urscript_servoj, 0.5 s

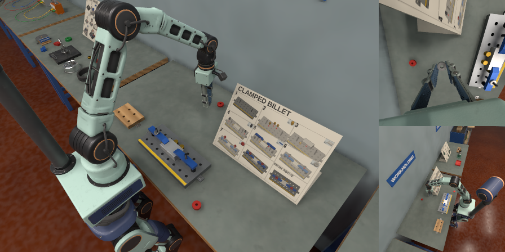R joints -10 29 -11 98 7 53 -114, 538 11 159, 1 0 -100, -94 -34 -1, 26. Torso joints 407. Base. Camera -43 -572 869, 43 54 -73, 73 -68 -7
servoj([-0.1674, 0.5088, -0.1933, 1.7089, 0.1221, 0.9228, -1.9944])
rq_move(208)
set_torso([0.407])
set_base([0.000, 0.000, 0.0000])

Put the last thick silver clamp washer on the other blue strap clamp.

servoj([-0.1461, 0.2650, -0.2851, 2.1054, 0.1044, 0.7867, -1.9606])
rq_move(254)
set_base([0.000, 0.000, 0.0001])
